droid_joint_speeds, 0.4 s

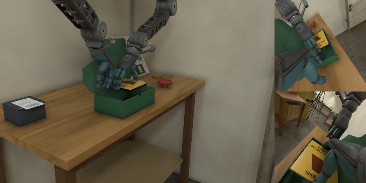R joints 2 38 -97 108 -9 -32 11, -1 -1 109, 0 2 -100, 1 100 2, 96, tips 16 -22 117, 21 115 119, 4 114 122, -12 114 118. L joints -49 52 -46 124 -16 -35 -6, -8 165 146, 3 25 -97, -22 95 24, 45, tips 14 -16 124, 21 -76 125, 4 -77 126, -13 -77 121. Torso joints 736. Base. Camera -665 870 419, 55 -78 -30, -82 -57 1

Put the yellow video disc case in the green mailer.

[0.03, -0.05, -0.01, -0.16, 0.04, 0.11, -0.02, 0.00, 0.000, 0.000, 0.000, 0.000, 0.000, 0.000, 0.000, 0.000, 0.000, 0.000, 0.000, 0.000, 0.00, 0.00, 0.00, 0.00, 0.00, 0.00, 0.00, 0.53, 0.000, 0.000, 0.000, 0.000, 0.000, 0.000, 0.000, 0.000, 0.000, 0.000, 0.000, 0.000, 0.000, 0.000, 0.000, 0.000]
